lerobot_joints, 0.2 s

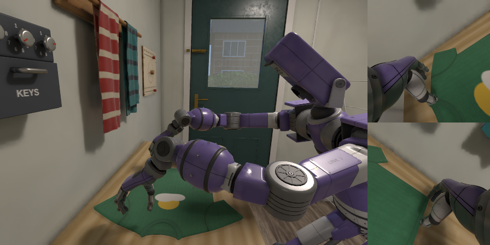R joints 112 31 -71 65 56 -67 34, 723 -187 76, 0 0 -100, 100 0 0, 56, tips 15 11 125, 21 82 125, 4 82 125, -12 81 122. L joints 110 30 -69 64 54 -67 34, 724 190 66, 0 0 -100, -100 0 0, 66, tips 15 -10 125, 21 -103 125, 4 -80 125, -12 -81 122. Torso joints 338. Base. Camera 549 709 449, 7 -97 -21, -100 -7 2
{"right_j1.pos": 111.9, "right_j2.pos": 30.7, "right_j3.pos": -71.1, "right_j4.pos": 64.9, "right_j5.pos": 56.0, "right_j6.pos": -66.8, "right_j7.pos": 34.1, "right_grip.pos": 59, "right_thumb_x.pos": 15.1, "right_thumb_y.pos": 10.6, "right_thumb_z.pos": 124.5, "right_index_x.pos": 20.6, "right_index_y.pos": 81.9, "right_index_z.pos": 125.4, "right_middle_x.pos": 4.2, "right_middle_y.pos": 81.7, "right_middle_z.pos": 125.3, "right_ring_x.pos": -12.3, "right_ring_y.pos": 80.7, "right_ring_z.pos": 121.6, "left_j1.pos": 109.6, "left_j2.pos": 30.4, "left_j3.pos": -68.5, "left_j4.pos": 64.4, "left_j5.pos": 53.8, "left_j6.pos": -66.8, "left_j7.pos": 33.6, "left_grip.pos": 69, "left_thumb_x.pos": 15.5, "left_thumb_y.pos": -10.4, "left_thumb_z.pos": 124.6, "left_index_x.pos": 20.8, "left_index_y.pos": -102.7, "left_index_z.pos": 125.2, "left_middle_x.pos": 4.3, "left_middle_y.pos": -80.0, "left_middle_z.pos": 125.3, "left_ring_x.pos": -12.3, "left_ring_y.pos": -80.6, "left_ring_z.pos": 121.5, "t1.pos": 338.0, "forward.pos": 0.0, "left.pos": 0.0, "turn_left.pos": 0.0}

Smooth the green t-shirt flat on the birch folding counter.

{"right_j1.pos": 110.6, "right_j2.pos": 29.8, "right_j3.pos": -71.2, "right_j4.pos": 63.1, "right_j5.pos": 55.2, "right_j6.pos": -64.9, "right_j7.pos": 33.8, "right_grip.pos": 50, "right_thumb_x.pos": 15.1, "right_thumb_y.pos": 14.6, "right_thumb_z.pos": 124.5, "right_index_x.pos": 20.6, "right_index_y.pos": 76.9, "right_index_z.pos": 125.4, "right_middle_x.pos": 4.2, "right_middle_y.pos": 76.7, "right_middle_z.pos": 125.3, "right_ring_x.pos": -12.3, "right_ring_y.pos": 77.4, "right_ring_z.pos": 121.6, "left_j1.pos": 108.8, "left_j2.pos": 29.3, "left_j3.pos": -68.6, "left_j4.pos": 62.3, "left_j5.pos": 53.3, "left_j6.pos": -65.1, "left_j7.pos": 32.9, "left_grip.pos": 64, "left_thumb_x.pos": 15.4, "left_thumb_y.pos": -12.7, "left_thumb_z.pos": 124.5, "left_index_x.pos": 20.8, "left_index_y.pos": -104.1, "left_index_z.pos": 125.1, "left_middle_x.pos": 4.2, "left_middle_y.pos": -76.7, "left_middle_z.pos": 125.3, "left_ring_x.pos": -12.3, "left_ring_y.pos": -77.1, "left_ring_z.pos": 121.5, "t1.pos": 338.0, "forward.pos": 0.0, "left.pos": 0.2, "turn_left.pos": 0.0}
